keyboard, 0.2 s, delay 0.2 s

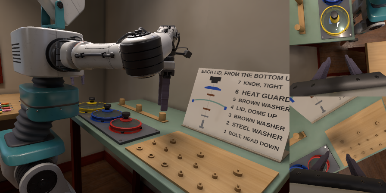R 76 164 684, 0 100 1, 4 1 -100, 70. L -453 174 1254, 12 98 -13, -73 0 -68, 60. Base. Camera 308, 1 19 98, 100 -4 0

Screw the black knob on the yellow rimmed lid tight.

esc
